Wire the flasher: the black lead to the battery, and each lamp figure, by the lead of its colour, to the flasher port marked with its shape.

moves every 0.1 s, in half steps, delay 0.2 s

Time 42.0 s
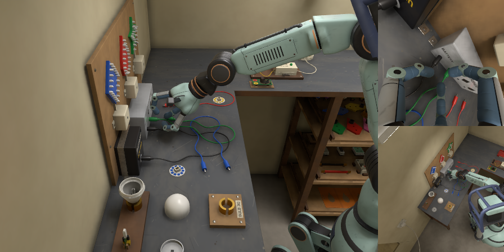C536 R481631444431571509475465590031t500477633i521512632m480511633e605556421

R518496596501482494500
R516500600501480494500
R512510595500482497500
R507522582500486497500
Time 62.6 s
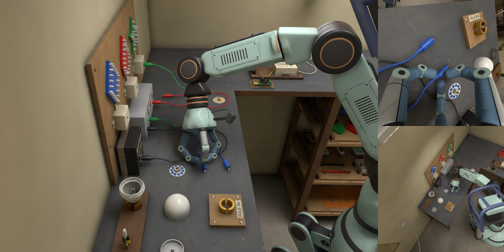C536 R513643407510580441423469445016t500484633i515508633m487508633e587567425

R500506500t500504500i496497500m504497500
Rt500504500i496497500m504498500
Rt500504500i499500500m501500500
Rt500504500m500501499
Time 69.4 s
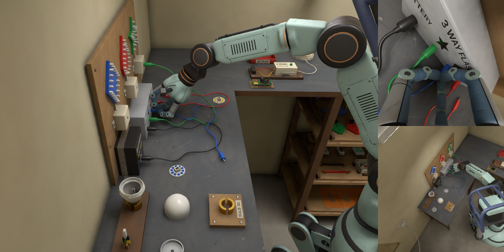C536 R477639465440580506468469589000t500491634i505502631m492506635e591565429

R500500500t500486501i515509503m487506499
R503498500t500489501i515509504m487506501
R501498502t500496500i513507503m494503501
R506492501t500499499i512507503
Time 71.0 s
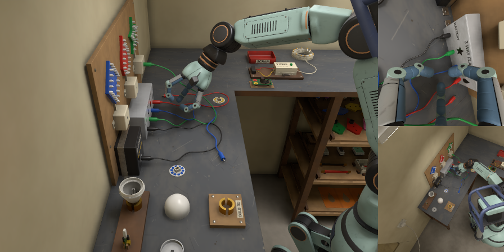C536 R494628457443580480433468567030t500477632i520511633m480511633e603559427

R526496474500464500500
R524498476499462498500
R523500474499462498500
R523502474499464498500
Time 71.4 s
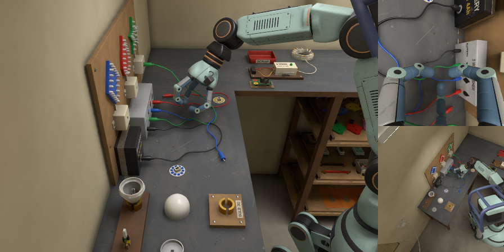C536 R499627451449580467419468549030t500477632i520512633m480511633e604559428

R523502474500464500500
R523502474500464500500
R522502472499464498500
R520502474499464498500
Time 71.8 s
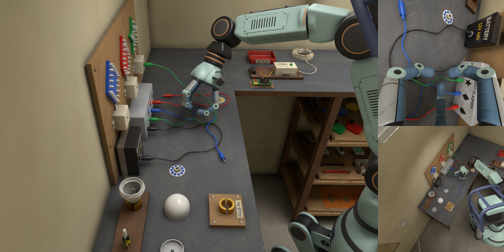C536 R505627445461580454408469524030t500477632i520512633m480511633e602560429

R520502474500464500500
R523502471500464500500
R523502471500464500500
R522502470499464498500
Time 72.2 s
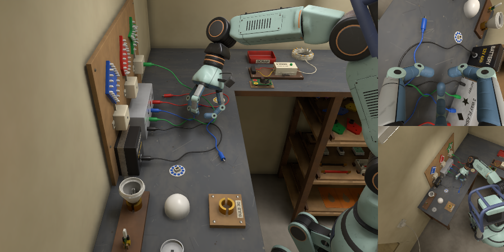C536 R510628438477580445405469495030t500477632i520512633m480511633e599561430

R522504470499464498500
R523506468500464500500
R523508468500464500500
R524512466499464498500
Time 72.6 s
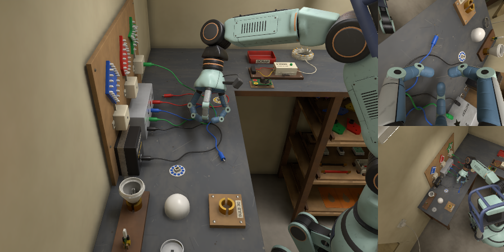C536 R515628432491580441409469472030t500477632i520512633m480511633e597562430

R522516464499466498500
R521520465500468500500
R518524468500470500500
R513524474500476500500
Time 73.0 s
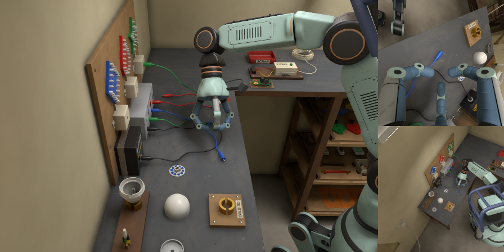C536 R521631425508580440420469449030t500477632i520512633m480511633e595563428

R508524478500484500500
R507522484500492500500
R504518489
R501508494
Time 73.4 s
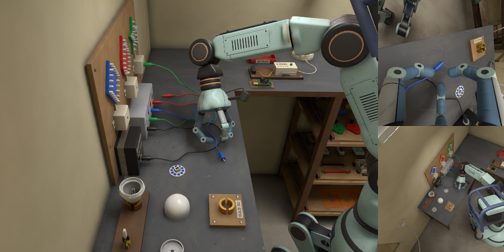C536 R524636419518580443430469435030t500477632i520512633m480511633e593564427

hold
R500500500
hold
Rt500505500i496497500m504497500
R501508502
R503518500i496497500m505497500
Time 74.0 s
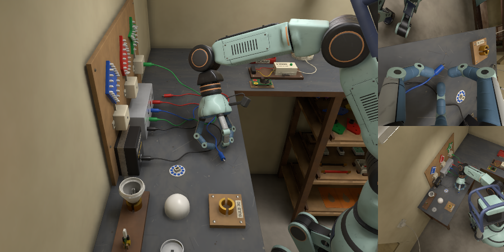C536 R525638417519580443431469434030t500477632i520512633m480511633e593564427

R502522499t500503501i495498500m505498500
R500522500t500503501i495498500m505498500
R500516500t500503500i495498500m505497500
R500510500t500504500i496497500m505497500
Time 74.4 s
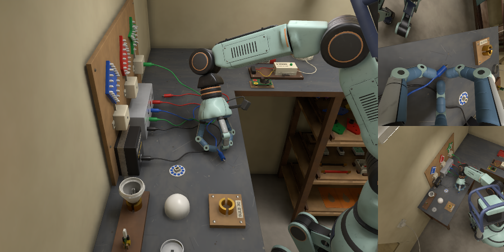C536 R525641417519580443431469434019t500482632i515509633m485508633e592564427

R500506500t500505500i496497500m505497500
Ri496497500m505497500
R499504498t500505500i498499500m505497500
Rt500503498i495497497m505497497
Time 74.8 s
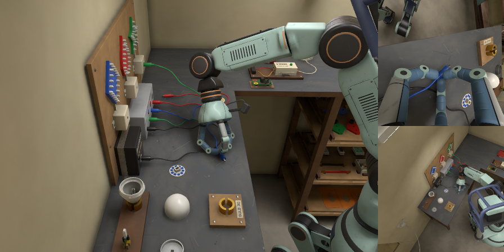C536 R525644417519580443431469434008t500487633i510506633m491506633e592565427

R500506497t500505497i493496496m506496495
Ri493496496
hold
hold
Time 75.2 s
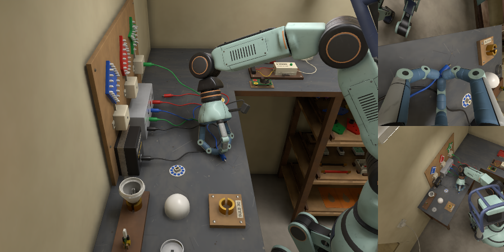C536 R525644417518580443431469434006t500488633i509505632m492506634e591565427

R499502498
R500500500
R502492499m506495495
R502484499t500505496
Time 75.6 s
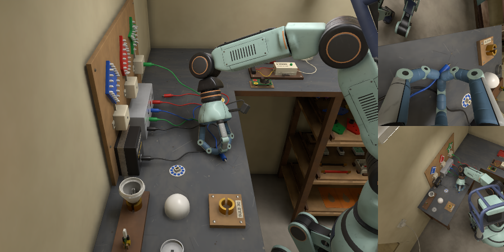C536 R525644417519580443431469434003t500488633i506503630m493506633e591565427

R499476498500502500500t500505496i496499497m508494494
R497470500500506500500t500506497i495498497
R497468500500512500500t500506496i494498496m509494493
R496470501499518498500t500507496i494497496m510493493
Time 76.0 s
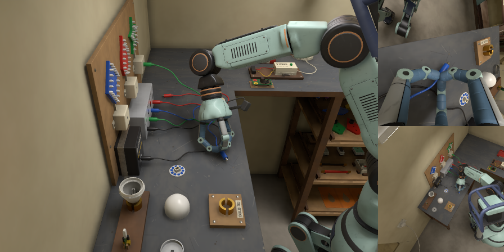C536 R525641417518580443431469435001t500489633i506502631m493506633e592564427

R493468501497524500500t500507495i493497495m511492492
R492468499498526501500t500508495i492496495m511492491
R488468497500530500500t500509494i491496494m512492490
R483468498500534500500i490496493m512491489
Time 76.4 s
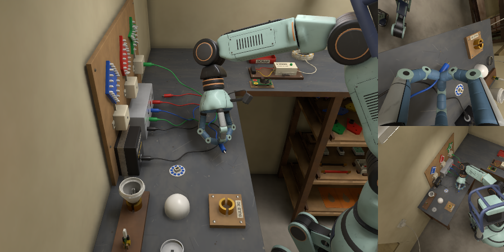C536 R524634417511580440423469445001t500490633i506502631m493506634e596561426

R480466498498536501500t500510493i490495492m513491488
R479468496498540501500
R473472496498544501500
R469472494498546501500
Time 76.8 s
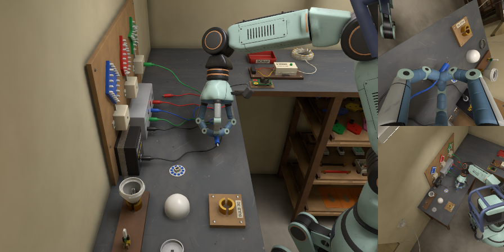C536 R520626417495579439412468466001t500490633i505502631m493506634e602558424

R467474493498548501500
R465478492500548503500
R465482492500548503500t500511492i488495491m515490487
R464482493498548501500t500512491i487494489m516489485
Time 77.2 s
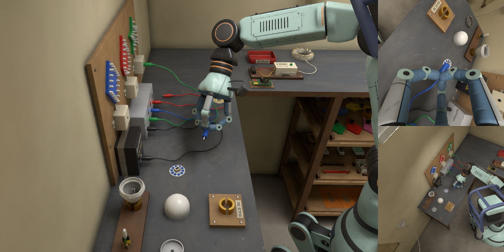C536 R513620415474579444405468498001t500490633i505502631m493506634e609555421

R464482493498548501500t500513490i485493488m518488483
R464482493498548501500t500514489i485492487m518487482
R464482493498548501500
R463486492498548501500t500513491i486493489m517488484
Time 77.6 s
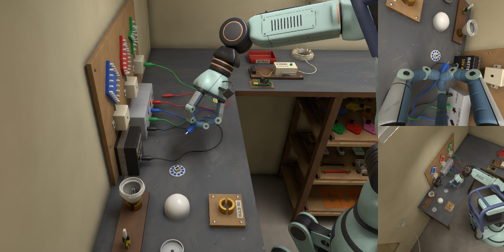C536 R503616414453578458413467536000t500490633i505502631m493506634e616552418

R460486491500548503500t500510493i489495492m514490488
R458484493500548503500t500512491i488494490m516489485
R455482492498548501500t500511492i488494491m515489486
R453486492498546501500i489495491m514490487
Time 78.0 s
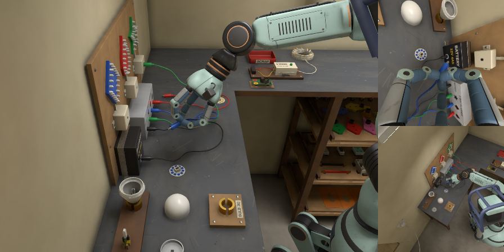C536 R495613413442577474429467562000t500490633i505502631m493506634e617552418

R454490494498542501500
R458490495498536501500i488494491m515489486
R463494496498528501500i489495491m514490487
R468496498501522502500
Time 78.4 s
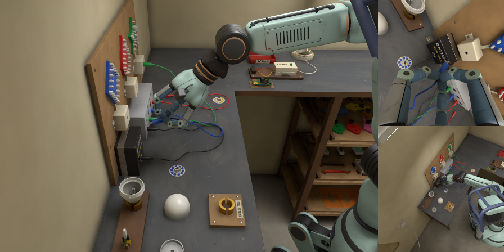C536 R485609412436576495454467583000t500490633i505502631m493506634e612553417

R474498500501514502500
R480500501
R487500500
hold
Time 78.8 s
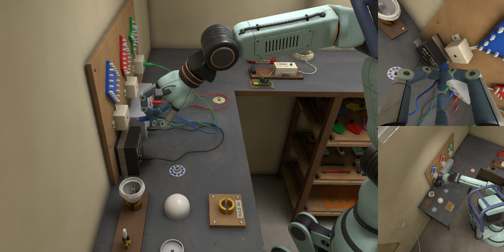C536 R478608411435576506469467589000t500490633i505502631m493506634e605555415

hold
hold
hold
R500500500500504503500
R499500498501510507500
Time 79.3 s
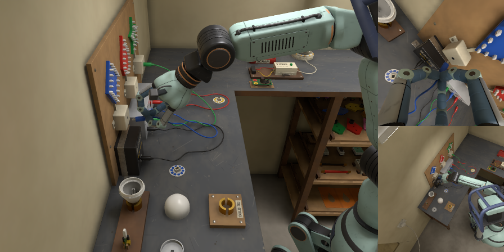C536 R476608411435576506469467589000t500490633i505502631m493506634e604556415

R497498497500514510500
R497498497500514510500
R496500498499510508500
R492500499
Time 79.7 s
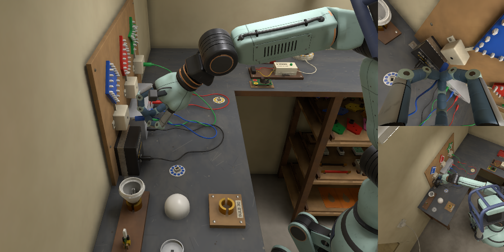C536 R476608411432573510477466591000t500490633i505502631m493506634e605555415

R488500502
R487500500
R489500499
R490502500
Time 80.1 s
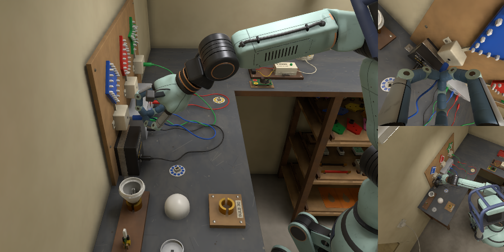C536 R474608411430570513482465592000t500490633i505502631m493506634e604556415

R487502500t500512491i487494490m516489485
R484502500t500513490i486493488m517488483
R483502501t500514489i484492486m519487481
R480502501
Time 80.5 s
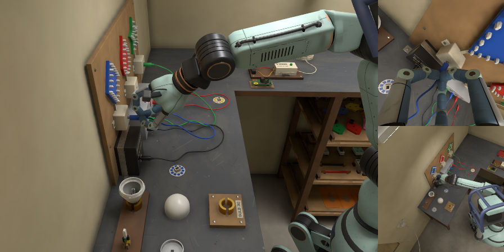C536 R472608411430570513482465592000t500490633i505502631m493506634e602556414

R482504499i485492487
R487502500
hold
hold
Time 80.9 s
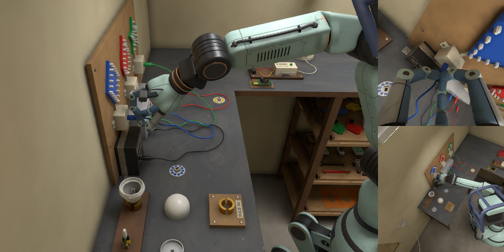C536 R471608411430570513482465592000t500490633i505502630m493506634e600557414

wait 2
R493502501t500512491i487494489m516488484
R498500501t500503496i498500496m505495492
R500500503t500491500i510507501m492502497
Rt500487501i515510502m487505498
R503500500t500486502m485506500
